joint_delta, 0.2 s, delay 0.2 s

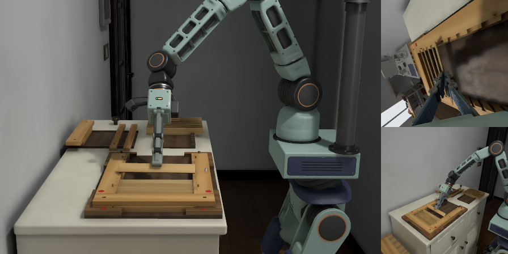R joints -17 23 2 112 57 45 -23, 454 323 56, 2 65 -76, 0 -76 -65, 4. Torso joints 408. Base. Camera 389 1626 480, -1 -97 -25, -100 1 1

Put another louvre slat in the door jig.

R494530511487509489490496 B500500500
